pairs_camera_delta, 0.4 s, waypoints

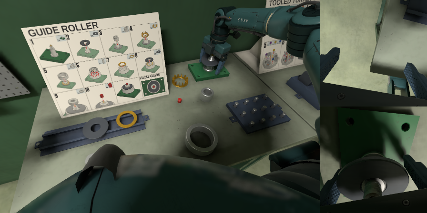R 231 -194 700, -2 62 79, 53 67 -51, 97. L -417 137 300, 0 62 78, 96 -23 18, 110. Base. Head -17 52. Camera 465, 0 -62 -78

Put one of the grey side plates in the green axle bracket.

R: position x=+0 y=-12 z=-16 rotation rx=-0.1 ry=+0.0 rz=-0.1 | L: position x=+0 y=+0 z=+0 | base forward=+0 left=+0 turn_left=+0.0
